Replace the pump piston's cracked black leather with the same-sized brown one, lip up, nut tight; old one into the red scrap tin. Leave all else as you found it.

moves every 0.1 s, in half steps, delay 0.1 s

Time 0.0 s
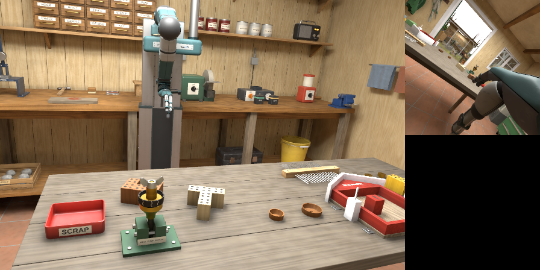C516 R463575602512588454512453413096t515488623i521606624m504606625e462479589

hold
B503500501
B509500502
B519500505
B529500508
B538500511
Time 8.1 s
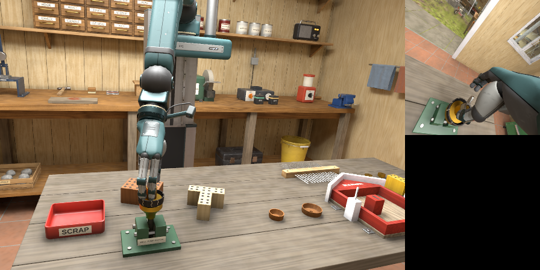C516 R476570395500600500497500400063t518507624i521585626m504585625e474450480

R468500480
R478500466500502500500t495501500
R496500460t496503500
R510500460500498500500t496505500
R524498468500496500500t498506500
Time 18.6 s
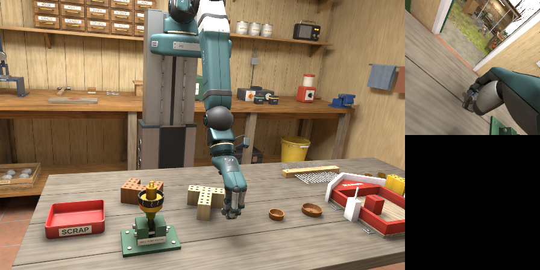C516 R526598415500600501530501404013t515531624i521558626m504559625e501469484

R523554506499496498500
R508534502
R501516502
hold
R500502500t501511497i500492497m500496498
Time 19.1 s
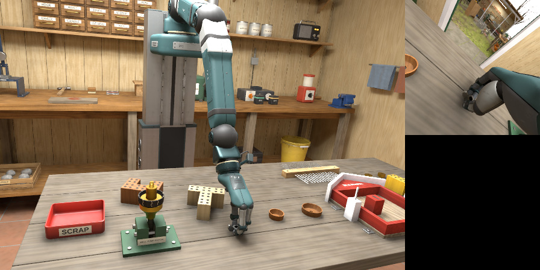C516 R529606416500600500531500405013t515531624i521558626m505559625e503478485

Rt501509498i500493498m500497499
Rt501510497m500497498
Rt501507498i500496498m500498499
Rt500501500i500499500m500499500
R500500500t500499500i500502500m500502500
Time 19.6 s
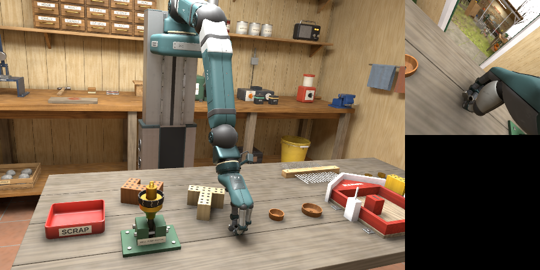C516 R529606416500600500531500405014t515530624i521558626m504559625e503478486

Rt500496500i499504500m500504500
R497490499500500500500t500493500i500511500m500510500
R494466499t501487499i500518499m500513500
R482440495500504500500t501492500i500513500
R459424488500508500500t500497500i500506500
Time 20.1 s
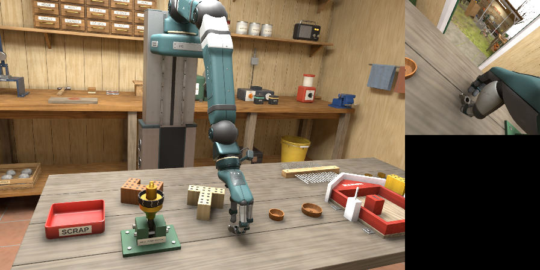C516 R528600416500600500530500405040t515518624i521574625m504572625e502471484

R433420481500512500500t500501500i500500501
R418422477500514500500i500499500
R411428477503516501500t500501500
R407434474503518501500
R404438474500518500500
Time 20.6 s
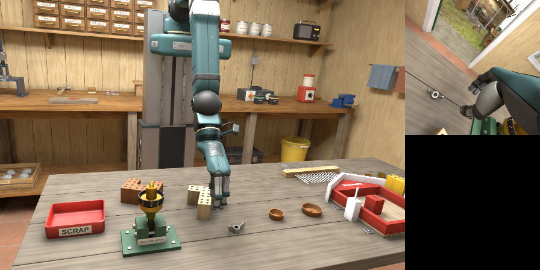C516 R511582411500600500519500402040t515519624i521574625m504574625e494455482

R402442473500518500500
R399446473500518500500
R396454472501518502500
R400466474501516502500
R418490479500514500500
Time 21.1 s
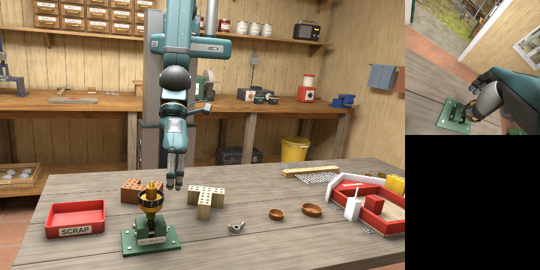C516 R486569403500600500503500400039t515519624i521574625m504574625e481444481

R443516485500510500500
R471538492
R489542498
R498526501
hold
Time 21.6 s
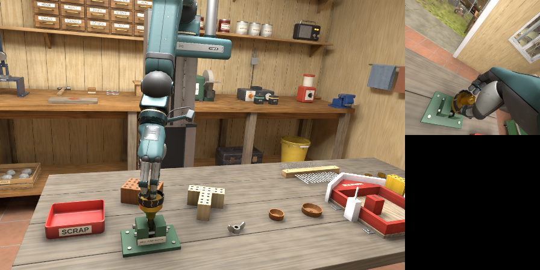C516 R476575400500600501497501400039t515519624i521574625m504574625e474450480

hold
hold
Rt500509500i500490500m500490500
Rt500512500i500488500m500488500
Rt500511500i500487500m500488500
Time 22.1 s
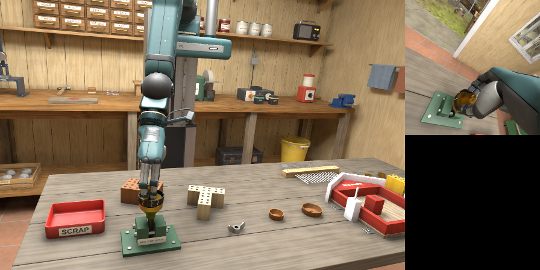C516 R476575400500600500498500400030t515524624i521569626m504569626e474450480

Rt500509500i500494500m500494500
Rt500500499i500499499m500499499
Rt500505498i500497498m500498498
Rt501511497i500494498m500496498
Rt501513496i500493498
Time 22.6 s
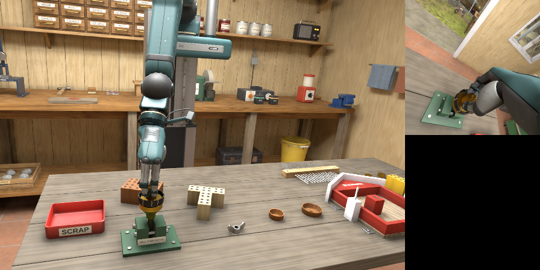C516 R476575400500600500498500400018t515529624i521561625m504563625e474450480

R499494498i499493498m500495498
R499482498i499492498m500494498
R500466500t500508498i499495499m500495498
R500448500t500509498i500495499
R502436499t500511497i500494498m501495498
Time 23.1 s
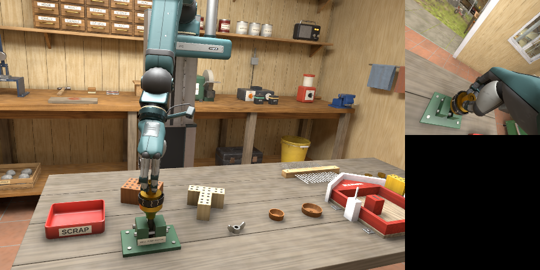C516 R476571400500600500498500400016t516530624i521561625m504562625e474447481

R504424500t500510497
R517434504500496500500t500511497
R538470507500492500500t501512497i499493498m500494498
R558516508500490500500
R569554508500488500500
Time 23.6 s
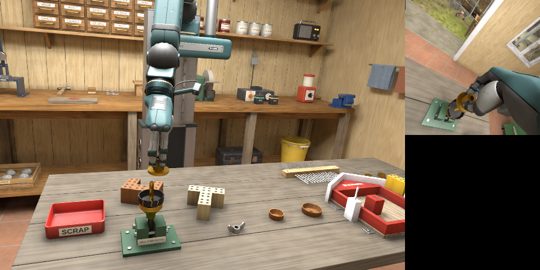C516 R481558401500600500501500400016t516530624i521560625m504562625e476435483

R570578509500488500500
R569592510500488500500
R563596509500490500500
R560598509500490500500
R556600509500490500500
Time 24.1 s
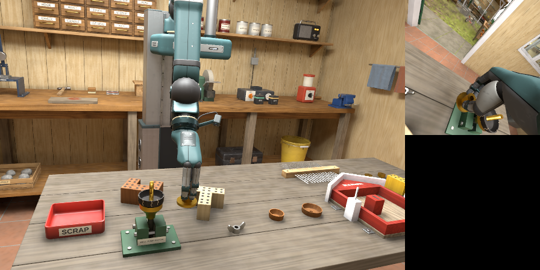C516 R498579404500600501511501401016t516530624i521560625m504562625e485451480

R549598506499492498500
R538586507499494498500
R521566503t499512497
R508540502
R501518502
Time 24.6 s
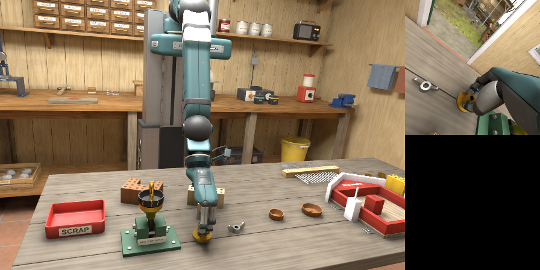C516 R507601405500600501516501401016t516530624i521560625m504562625e490474482

R500504500
hold
hold
Rt500508498i500496499m501497499
R500498500t500501500i500499500m500499500
Rt500498500i500502500m500502500
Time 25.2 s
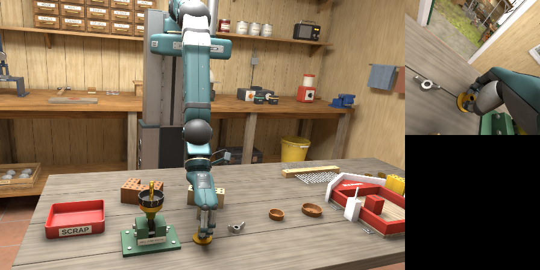C516 R507602405500600500516500401017t515530624i521560625m504562626e491477482

R500494500t500496500i500504500m500504500
R497470499t500493500i500510500m500508500
R489444498t500482500i500521500m500516500
R466422496500504500500t500477500i500526500m500521500
R444416494500510500500m500518500
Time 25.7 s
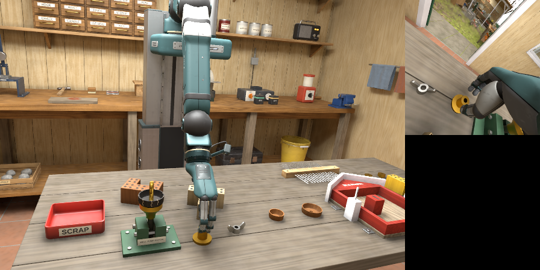C516 R505592405500600500515500401054t515512625i521582626m504580626e489466481

R424416490500514500500m500512499
R413426487500516500500
R403436486501516502500
R404448488503516501500
R422472491502514499500
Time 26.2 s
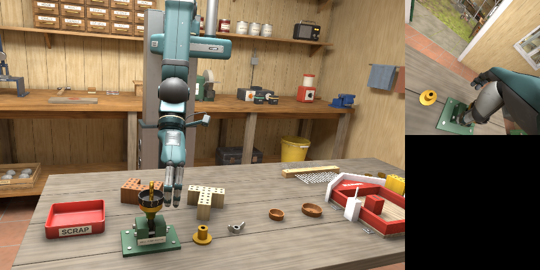C516 R486575402500600500503500400074t515502625i521591626m504592625e481451480

R445500493500510500500
R471528495
R487540499
R497532502
hold
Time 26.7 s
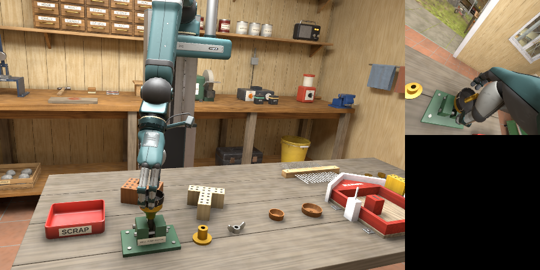C516 R476579400500600500498500400074t515502625i521591626m504592625e474453480

hold
hold
Rt500511500i500489500m500488500
hold
Rt500510500i500489500m500488500
